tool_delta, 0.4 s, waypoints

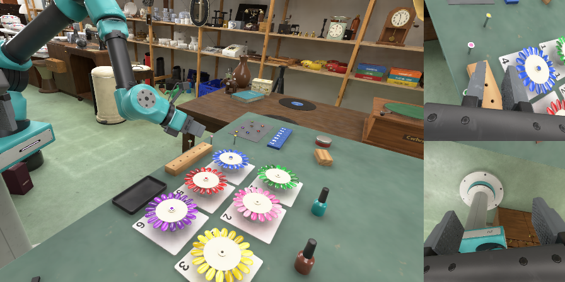R -340 178 302, 0 100 0, -17 0 -99, 94. L -22 313 658, 81 51 30, 45 -20 -87, 25. Camera 401, 3 47 88, 100 -7 0

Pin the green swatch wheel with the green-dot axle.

R500500500500500500500 L488473491468498545500
